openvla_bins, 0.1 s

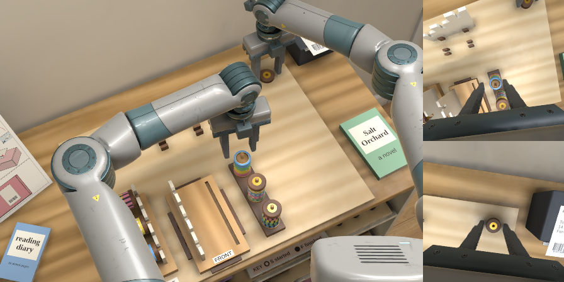R 153 -187 1533, 5 49 87, 91 -39 17, 56. L 65 18 1308, 4 49 87, 96 -25 10, 54. Base. Camera 1279, -5 -49 -87

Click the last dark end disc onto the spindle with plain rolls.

128 128 128 128 128 128 111 121 121 128 129 136 141 101 128 128 128
